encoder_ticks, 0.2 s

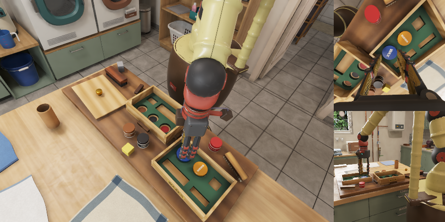R joints -45 16 31 88 1 45 75, 443 410 983, 0 0 -100, 51 86 0, 48. Torso joints 254. Camera 693 616 1505, -40 -52 -76, -84 53 8
1541,2229,2396,3050,2054,2561,2899,48,254

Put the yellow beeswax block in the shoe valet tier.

1572,2223,2383,3042,2054,2591,2788,47,254
